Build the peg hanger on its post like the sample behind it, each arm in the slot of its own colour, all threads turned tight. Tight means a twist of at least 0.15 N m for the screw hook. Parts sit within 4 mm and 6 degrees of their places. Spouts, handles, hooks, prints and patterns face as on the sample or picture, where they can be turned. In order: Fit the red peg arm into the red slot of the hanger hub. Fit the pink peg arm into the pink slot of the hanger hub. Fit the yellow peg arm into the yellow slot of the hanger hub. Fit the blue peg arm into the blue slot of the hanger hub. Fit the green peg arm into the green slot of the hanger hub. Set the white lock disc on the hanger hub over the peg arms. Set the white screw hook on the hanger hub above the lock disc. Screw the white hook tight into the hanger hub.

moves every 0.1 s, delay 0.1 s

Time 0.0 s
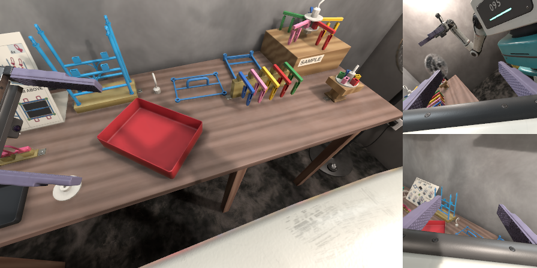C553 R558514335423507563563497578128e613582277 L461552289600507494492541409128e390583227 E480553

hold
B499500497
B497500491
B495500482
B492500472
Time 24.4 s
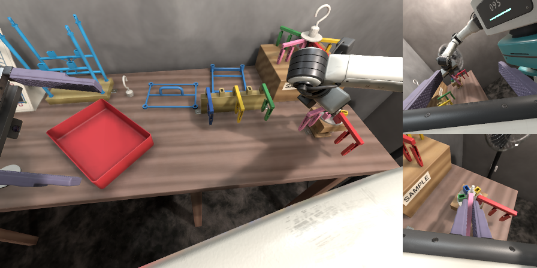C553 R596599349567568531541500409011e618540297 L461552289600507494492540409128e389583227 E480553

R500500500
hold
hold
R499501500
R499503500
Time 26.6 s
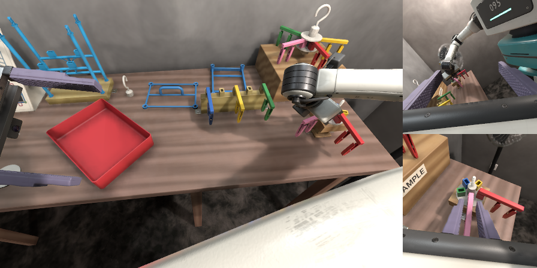C553 R596606349567567531541500409028e617542298 L461552289600507494492540409128e389583227 E480553

hold
R500485500
R498471501500499500500
R488466505500493500500
R478468510500487500500
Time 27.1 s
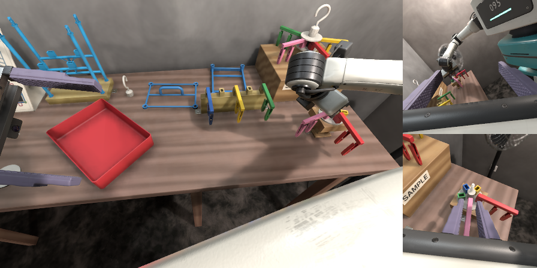C553 R594596350566568534545500411028e618540298 L461552289600507494492540409128e389583227 E480553

R471480513500483499500
R468492514501482499500
R467500515501481499500
R466504515501480500500
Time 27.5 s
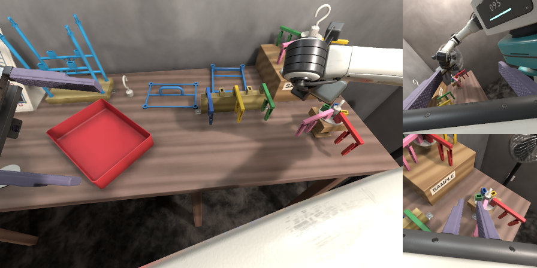C553 R582590355557567548565500424028e616539300 L461552289600507494492540409128e390583227 E480553

R466506514501480500500e495499505
R466506513501481500500
R465505513501481500500
R465506513501481500500
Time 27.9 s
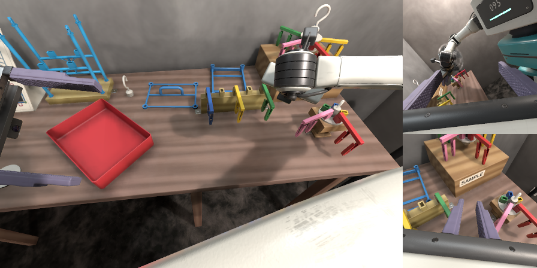C553 R565593362538566565586501449028e613540303 L461552289600507494492540409128e390583227 E480553

R465506513501480500500
R466506513501480500500
R466506512501481500500
R465507512501481500500
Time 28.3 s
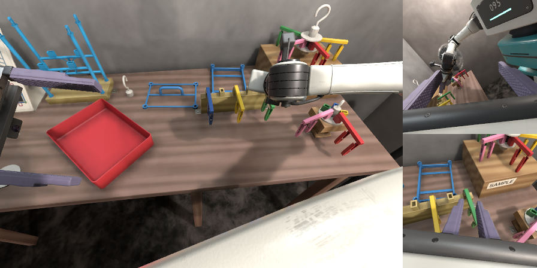C553 R550596367518564574597501476028e611541304 L461552289600507494492540409128e389583227 E480553

R465508512501480500500
R466509511501481500500e496499503
R470510509500483500500
R475510507500486500500
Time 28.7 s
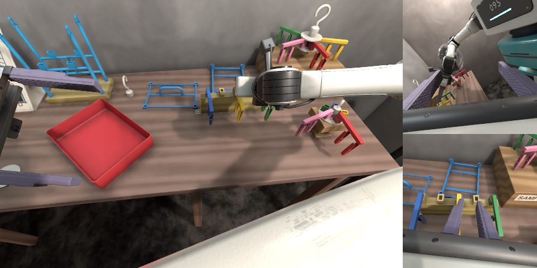C553 R535600372497564577600500504028e609541306 L461552289600507494492540409128e389583227 E480553

R486507504500492500500
hold
hold
hold
R500506503
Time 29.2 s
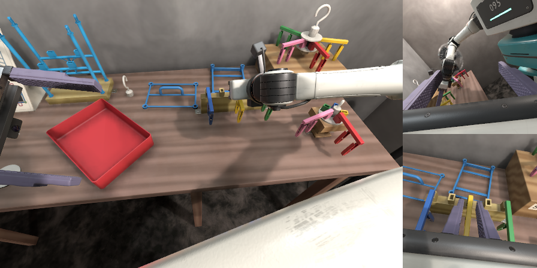C553 R531601373491564577599500511028e609542306 L461552289600507494492540409128e389583227 E480553

R500512506
R500514506
R500511505
R500506503
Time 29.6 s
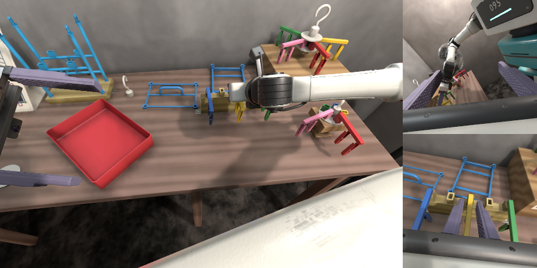C554 R531605375491564577599500511028e608544307 L461552289600507494492540409128e389583227 E480553

hold
hold
R500500500501500500472
hold
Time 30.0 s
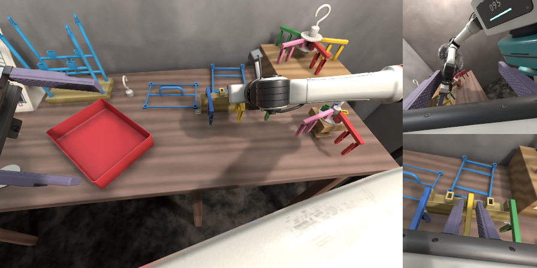C553 R531607376491563577599500511028e608544307 L461552289600507494492540409128e389583227 E480553

hold
hold
hold
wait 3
R500489500
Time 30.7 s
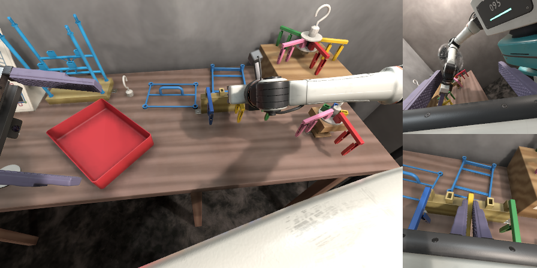C553 R531607376491563577599500511011e608545307 L461552289600507494492540409128e389583227 E480553

R501477499499499500500
R507470497496493500500
R514467494494487500500
R521465491493484500500
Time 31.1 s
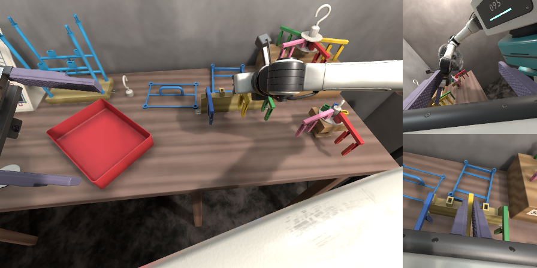C554 R534597375486566574598500518011e612541304 L461552289600507494492540409128e390583227 E480553

R527466488493482500500
R534469487494482501500
R539472486494482501500
R543476485495483501500
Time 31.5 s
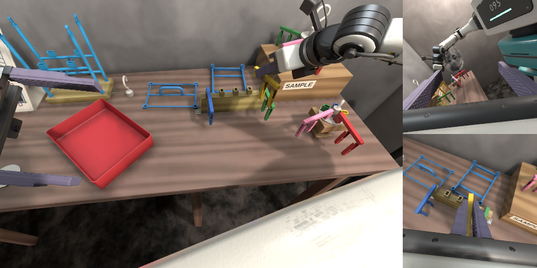C553 R547583370468572561590504543011e627534286 L461552289600507494492540409128e389583227 E480553

R544480484496484502500
R546485484497484502500
R548488484497484501500
R549492484498485501500e505506479 Le500499500
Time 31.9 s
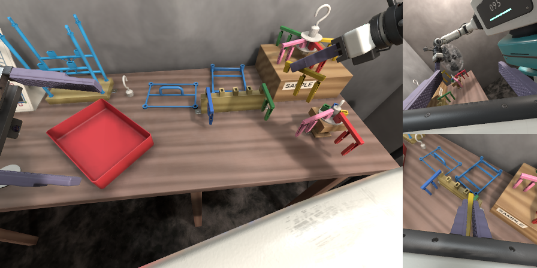C553 R567574363453574548577509563011e634534267 L461552289600507494492540409128e389583227 E480553

R549495484499485502500e503507485
R549499484499485502500e502504489
R550503485500485501500e500504496
R549508486501485501500
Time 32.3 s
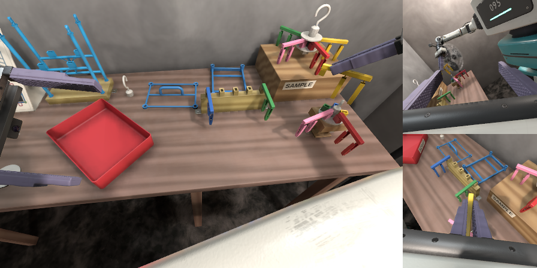C553 R589572356441573535561512578011e636537259 L461552289600507494492540409128e389583227 E480553

R548514487502485501500
R546522489503484501500
R542530492504484500500
R532539496506484500500
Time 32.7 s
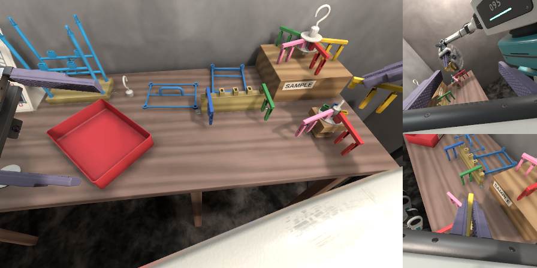C553 R612581351431569521538510592011e635537265 L461552289600507494492540409128e389583227 E480553

R521545499507485500500
R511540502506488499500
R504530504505492498500
R501516503
